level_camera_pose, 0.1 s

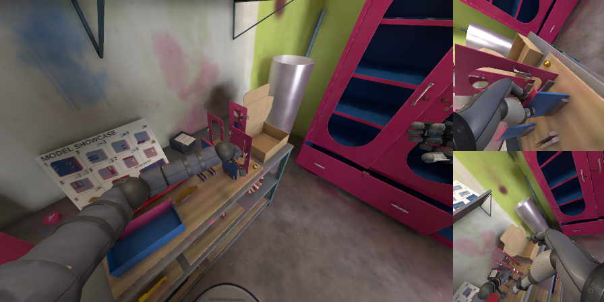R 376 180 223, -77 33 54, 59 4 81, 96, tips 15 -12 123, 21 106 124, 4 106 125, -13 107 122, -28 104 102. L 17 552 520, -30 91 30, -72 0 -70, 0, tips 15 -39 124, 23 -52 126, 7 -52 124, -10 -42 57, -22 -42 52. Base. Camera 1492, 0 68 73, 100 0 0
R594545306423533554559504581096t500500500i500500500m500500500r500500500l500500500 L504638380470591530428500430000t500500500i500500500m500500500r500500500l500500500 B500500500

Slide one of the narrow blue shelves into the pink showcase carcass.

L505636380471591531428500431000t505465481i495520491m498514492r500499499l501501500
